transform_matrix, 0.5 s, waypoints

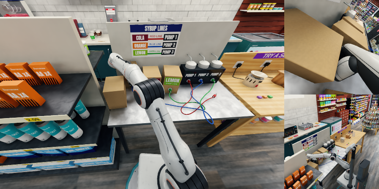R 711 285 64, 9 12 -99, 24 -97 -9, 13, tips 21 49 176, 34 85 178, 9 81 177, -14 59 82, -31 59 74. Base. Camera 24 163 622, 71 4 -71, 6 -100 0
matrix: 0.966 0.243 0.092 0.711 0.232 -0.966 0.116 0.285 0.117 -0.091 -0.989 0.064; gripper: 0.013; thumb: 0.021 0.049 0.176; index: 0.034 0.085 0.178; middle: 0.009 0.081 0.177; ring: -0.014 0.059 0.082; little: -0.031 0.059 0.074
base: 0.000 0.000 0.000

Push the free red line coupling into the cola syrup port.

matrix: 0.946 0.257 0.198 0.685 0.232 -0.963 0.139 0.277 0.226 -0.085 -0.970 0.168; gripper: 0.032; thumb: 0.022 0.040 0.177; index: 0.033 0.093 0.178; middle: 0.009 0.093 0.177; ring: -0.014 0.057 0.094; little: -0.031 0.056 0.082
